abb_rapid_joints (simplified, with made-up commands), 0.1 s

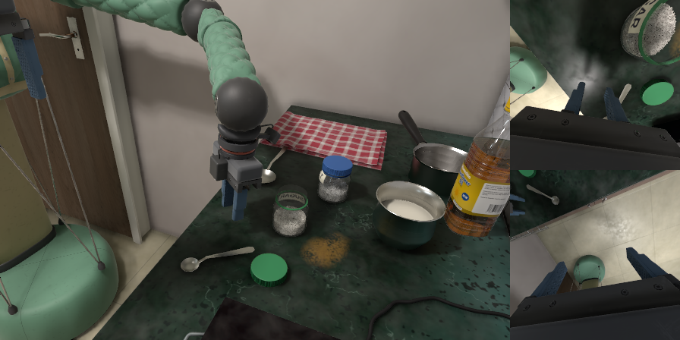R joints 100 52 -88 104 -82 98 -127, 769 -278 314, 0 0 -100, 0 -100 0, 110. L joints 80 17 -87 68 -95 85 -71, 934 -13 48, -5 -7 -100, 85 -53 0, 36. Torso joints 692. Camera 1224 -464 480, -40 74 -54, 87 49 3
T_ROB_R: MoveAbsJ [100.0,52.0,-87.9,104.1,-82.0,97.9,-127.2], v10, fine, tool0;
T_ROB_R: g_MoveTo 110.0;
T_ROB_L: MoveAbsJ [79.9,17.3,-86.8,68.4,-94.9,84.6,-71.5], v10, fine, tool0;
T_ROB_L: g_MoveTo 36.4;
Set_torso [691.8];

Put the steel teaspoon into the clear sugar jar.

T_ROB_L: MoveAbsJ [79.8,16.3,-86.4,66.5,-94.0,84.8,-73.0], v80, fine, tool0;
T_ROB_L: g_MoveTo 30.4;
